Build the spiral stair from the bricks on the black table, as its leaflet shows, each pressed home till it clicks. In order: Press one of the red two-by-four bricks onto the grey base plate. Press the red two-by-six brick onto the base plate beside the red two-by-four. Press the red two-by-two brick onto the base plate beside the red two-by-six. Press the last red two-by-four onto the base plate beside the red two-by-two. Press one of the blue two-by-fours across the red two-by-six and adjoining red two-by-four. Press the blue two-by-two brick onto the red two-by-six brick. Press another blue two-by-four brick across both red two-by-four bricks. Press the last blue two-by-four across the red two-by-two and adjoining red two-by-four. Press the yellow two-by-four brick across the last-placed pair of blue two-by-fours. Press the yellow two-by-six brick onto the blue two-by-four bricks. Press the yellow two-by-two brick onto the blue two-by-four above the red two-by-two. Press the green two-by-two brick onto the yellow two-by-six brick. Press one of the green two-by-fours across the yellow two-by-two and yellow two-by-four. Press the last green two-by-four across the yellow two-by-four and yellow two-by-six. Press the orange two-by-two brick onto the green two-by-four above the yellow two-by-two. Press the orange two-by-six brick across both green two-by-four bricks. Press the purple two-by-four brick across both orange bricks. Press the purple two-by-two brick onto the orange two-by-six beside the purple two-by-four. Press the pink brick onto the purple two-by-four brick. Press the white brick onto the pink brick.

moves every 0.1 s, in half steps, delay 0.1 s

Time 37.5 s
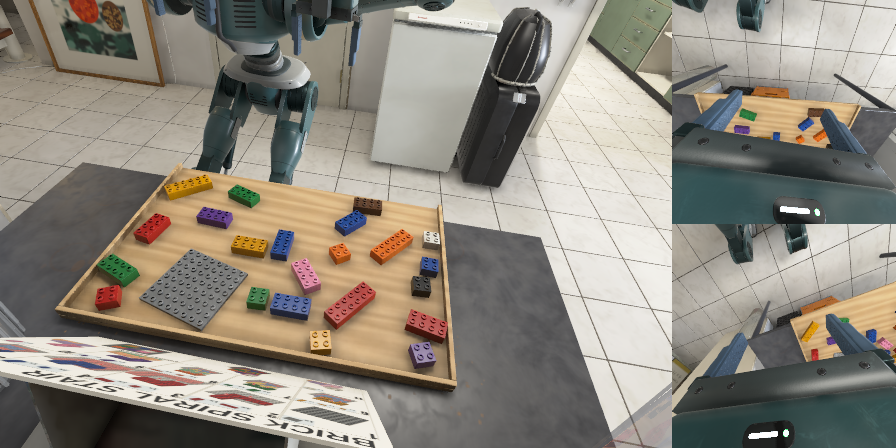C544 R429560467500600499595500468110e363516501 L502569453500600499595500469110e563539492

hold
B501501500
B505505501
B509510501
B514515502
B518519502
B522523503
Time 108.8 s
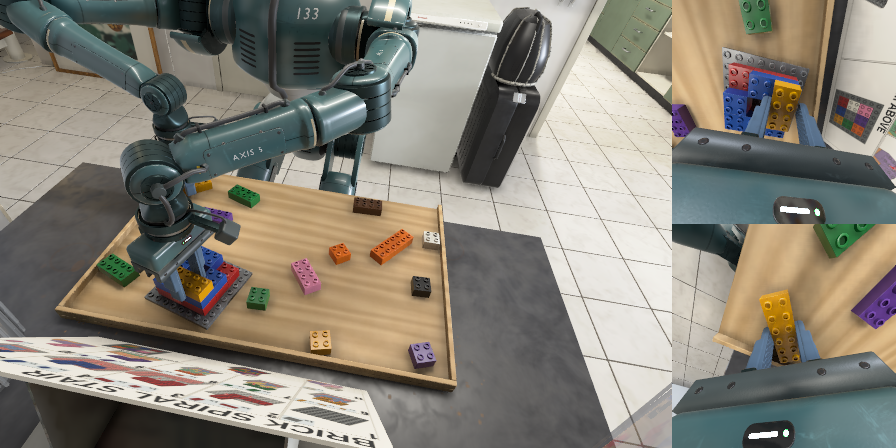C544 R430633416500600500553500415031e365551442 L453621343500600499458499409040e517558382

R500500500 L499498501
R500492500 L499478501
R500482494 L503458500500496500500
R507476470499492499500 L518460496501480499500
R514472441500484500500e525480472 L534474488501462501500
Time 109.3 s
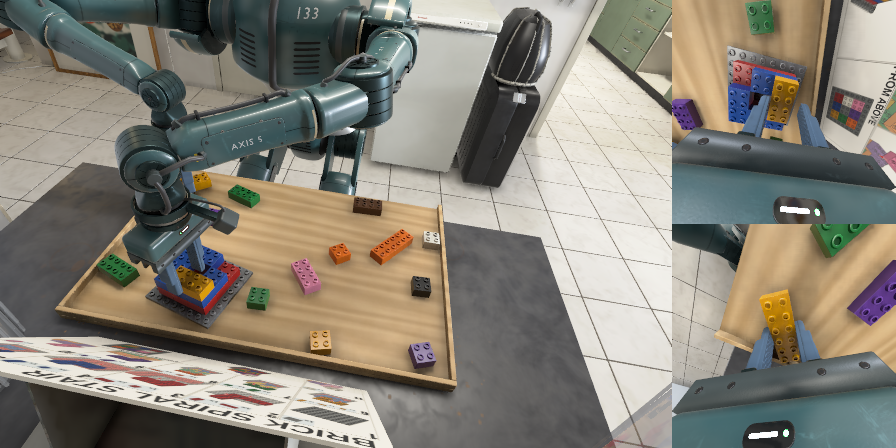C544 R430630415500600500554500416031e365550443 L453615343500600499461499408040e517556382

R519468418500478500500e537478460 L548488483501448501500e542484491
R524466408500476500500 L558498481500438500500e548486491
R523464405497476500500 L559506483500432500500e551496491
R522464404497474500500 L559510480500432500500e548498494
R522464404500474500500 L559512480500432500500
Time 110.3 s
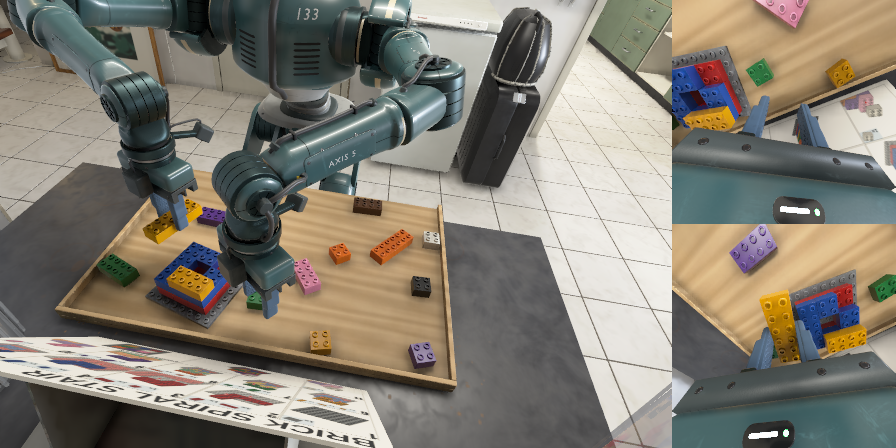C544 R442611366500600500585500448031e389546421 L484617333499600500571500430040e541553380

R512502439497484500500 L558510481499432499500
R508516460497488500500 L559512483499432499500
R504518479 L558510481500436500500
R500514492 L554512483500440500500e528498505
R499510499500500500500 L544518487500450500500
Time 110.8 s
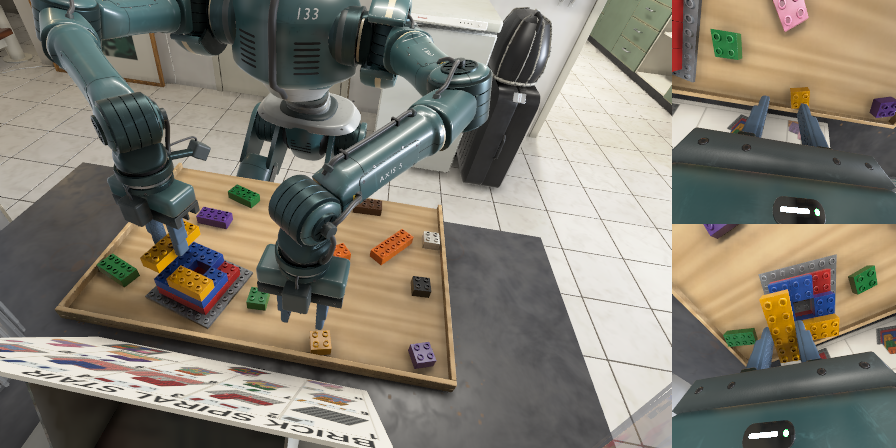C544 R444613354500600500591500458031e401549415 L500620327500600500599500485040e551553381

L532524490500464500500
L517524494500480500500
L506516497
L499508501
hold
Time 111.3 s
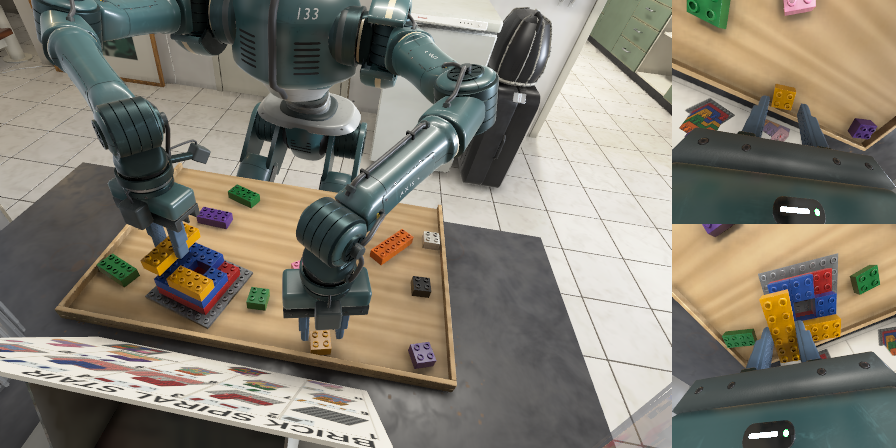C544 R444614354500600500591500458031e401550415 L506625325500600500600500509040e554555381

hold
L500500500
hold
hold
R500500503
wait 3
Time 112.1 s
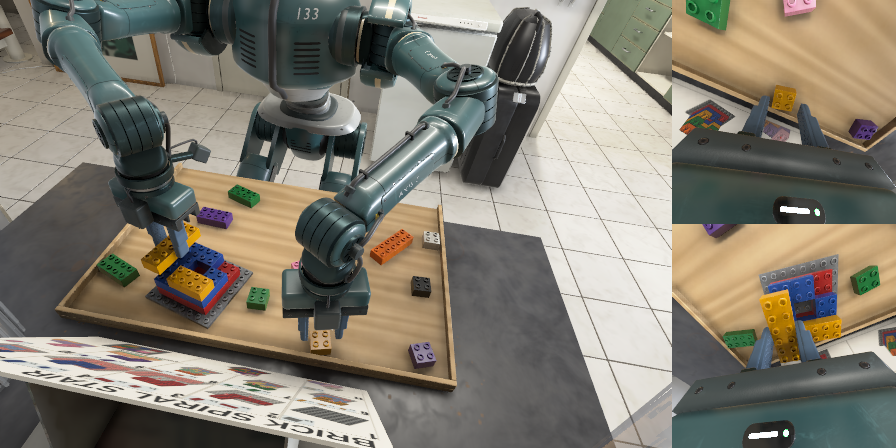C544 R444613354500600500591500458031e401550415 L505625325500600500600500508040e554555381

R506504503 L500518500
R509510506501502501500 L501534501500498500500
R507514504 L501538501
R501514501 L501530499500498500477
R500520500 L500516500
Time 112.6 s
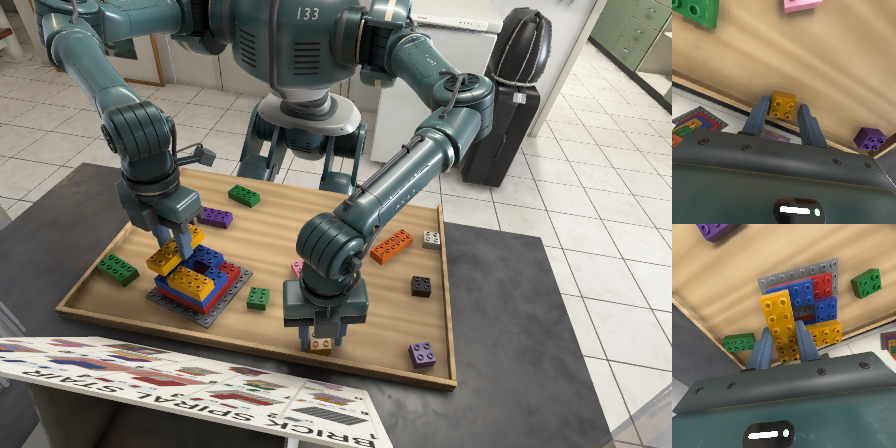C544 R445616355499600500590501457031e401550414 L506631326500600500600500509040e554558381

R503524500
R503520500 L500500500
R500512500
R499506499
R500504500
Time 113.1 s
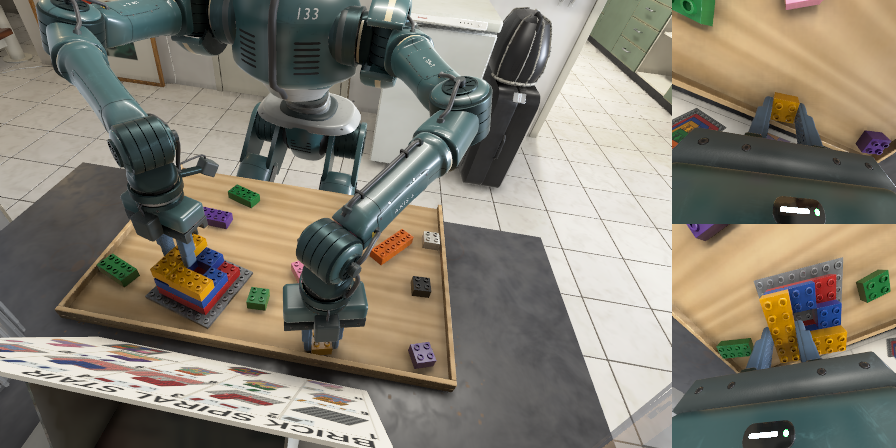C544 R446620355499600500590501457031e402553414 L506633325500600500600500510031e554559381

R500510500
R500518500501500499500
R500526503
R500536503
R500542503503500500500
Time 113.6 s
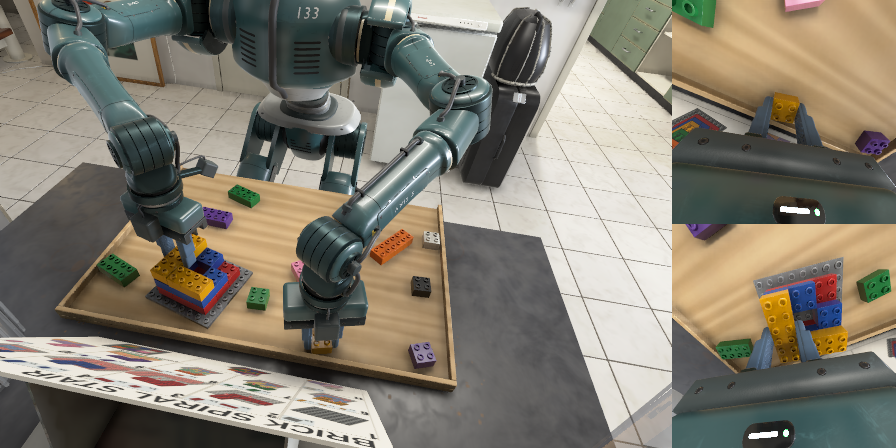C544 R446621355500600500590500457031e402553414 L506632326500600500600500510031e554559381

R500546503
R500544503
hold
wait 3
L499504496
L499506493
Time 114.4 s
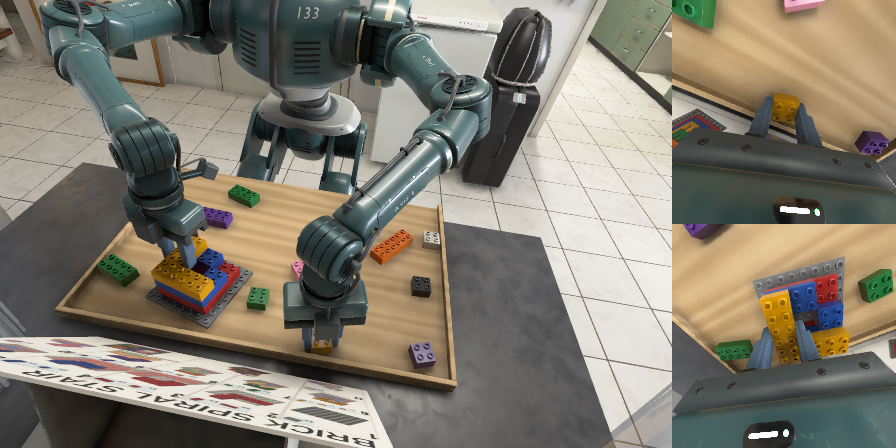C544 R446621355500600500590500457031e402554414 L506632326500600500600500510031e554559381

hold
hold
hold
R500522503
R500506500500500500510
R500502500
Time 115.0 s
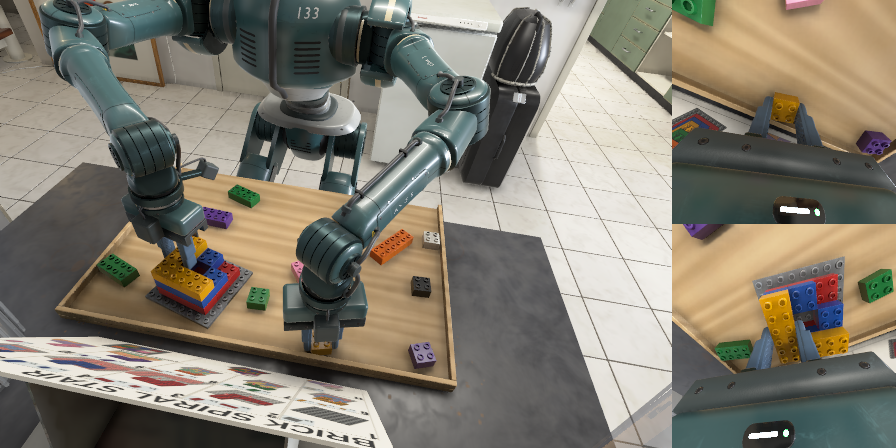C544 R446621355500600500590500457031e402554414 L506633325500600500600500510031e553560381

hold
hold
R500496500 L500500500
R500476500 L500482500
R501456504 L496464501500502500500
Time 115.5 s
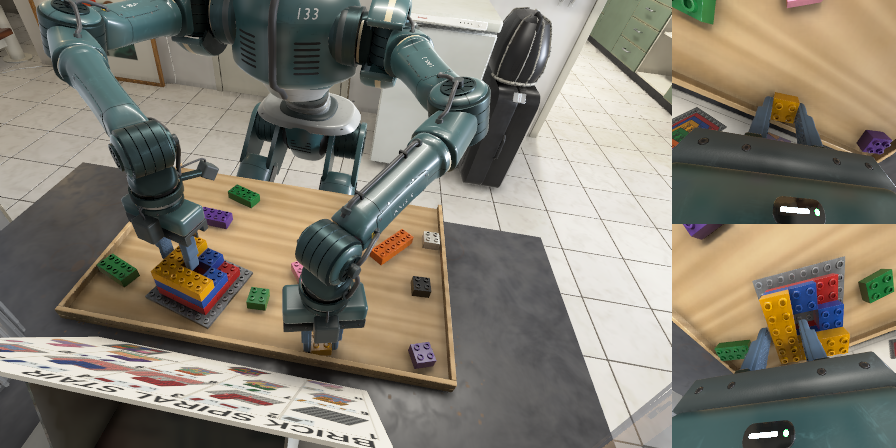C544 R446621355500600500590500457041e402554414 L505633325500600500600500510031e553559381

R509458534e479466513 L475460514500510500500
R517474565500502500533e466464520 L448466527500518500500
R523492588500504500500 L427466537500524500500e467472496
R529506602500504500500 L418462540500528500500e459470496
R529514607501504499500 L417460541500528500500e458476497
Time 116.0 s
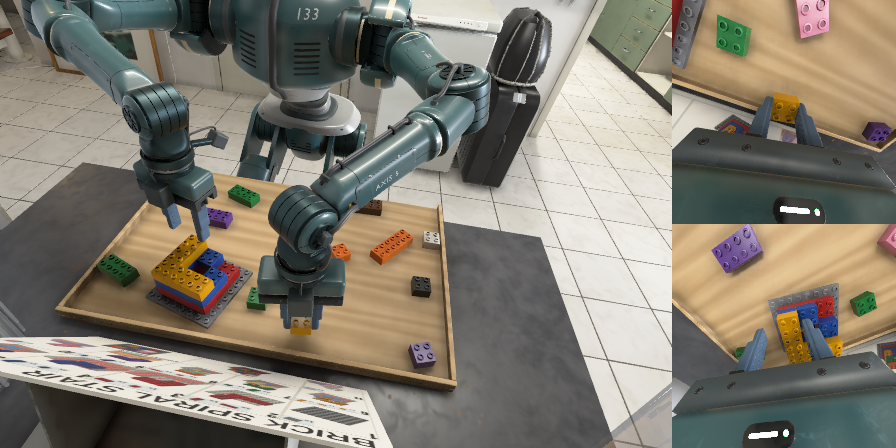C544 R449613367500600500590500456055e395546418 L495623330500600500600500498031e550554380

R529518607501506499500 L415464543500528500500
R529522607 L415462543500528500500
R530522606501504501500 L417464544500528500500
R527520597501504501500 L422472539501526501500
R523520585501504499500 L432484534500524500500
